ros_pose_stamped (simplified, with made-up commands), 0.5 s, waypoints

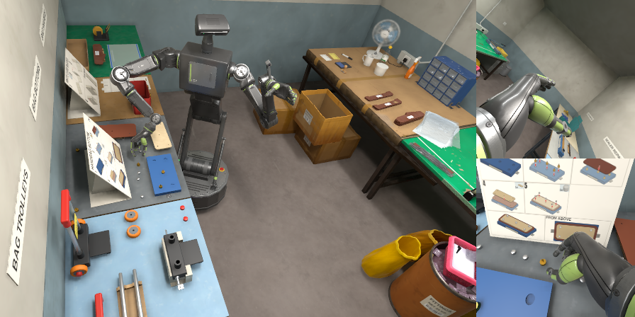R 513 -240 54, 53 23 -82, 39 -92 0, 16, tips 15 25 125, 15 69 126, 6 43 74, -10 40 66, -22 39 60. L 471 439 591, 99 -12 8, -10 -97 -22, 96, tips 15 12 123, 21 -106 124, 4 -106 125, -13 -107 122, -28 -104 102. Base. Camera 1685 335 1332, -72 -1 -70, -16 98 15
right_pose: {position: {x: 0.5130, y: -0.2399, z: 0.0540}, orientation: {x: -0.934, y: -0.190, z: -0.295, w: 0.061}}
right_gripper: {position: 0.0162}
right_thumb: {thumb_x: 0.0149, thumb_y: 0.0249, thumb_z: 0.1245}
right_index: {index_x: 0.0150, index_y: 0.0692, index_z: 0.1255}
right_middle: {middle_x: 0.0061, middle_y: 0.0431, middle_z: 0.0740}
right_ring: {ring_x: -0.0097, ring_y: 0.0400, ring_z: 0.0664}
right_little: {little_x: -0.0217, little_y: 0.0388, little_z: 0.0597}
left_pose: {position: {x: 0.4715, y: 0.4393, z: 0.5911}, orientation: {x: -0.668, y: 0.117, z: -0.734, w: 0.039}}
left_gripper: {position: 0.0960}
left_thumb: {thumb_x: 0.0150, thumb_y: 0.0120, thumb_z: 0.1231}
left_index: {index_x: 0.0211, index_y: -0.1056, index_z: 0.1242}
left_middle: {middle_x: 0.0040, middle_y: -0.1062, middle_z: 0.1253}
left_ring: {ring_x: -0.0126, ring_y: -0.1069, ring_z: 0.1215}
left_little: {little_x: -0.0282, little_y: -0.1044, little_z: 0.1022}
base: {forward: 0.0000, left: 0.0000, turn_left: 0.000}

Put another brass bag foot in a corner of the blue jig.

right_pose: {position: {x: 0.5465, y: -0.2322, z: 0.0159}, orientation: {x: -0.935, y: -0.190, z: -0.295, w: 0.061}}
right_gripper: {position: 0.0159}
right_thumb: {thumb_x: 0.0150, thumb_y: 0.0248, thumb_z: 0.1245}
right_index: {index_x: 0.0154, index_y: 0.0686, index_z: 0.1255}
right_middle: {middle_x: 0.0061, middle_y: 0.0432, middle_z: 0.0743}
right_ring: {ring_x: -0.0098, ring_y: 0.0400, ring_z: 0.0664}
right_little: {little_x: -0.0215, little_y: 0.0388, little_z: 0.0597}
left_pose: {position: {x: 0.4721, y: 0.4395, z: 0.5908}, orientation: {x: -0.668, y: 0.117, z: -0.734, w: 0.039}}
base: {forward: 0.0000, left: -0.0001, turn_left: 0.000}
